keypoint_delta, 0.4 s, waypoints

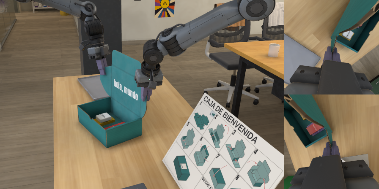R 21 506 1082, -11 95 29, 96 2 28, 7. L -170 506 1348, 22 95 -20, -59 -3 -81, 7. Base. Camera 706, 1 42 91, 100 -2 0

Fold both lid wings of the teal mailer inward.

R473500497527500510517500494 L489500476519500522501500518 B500500500
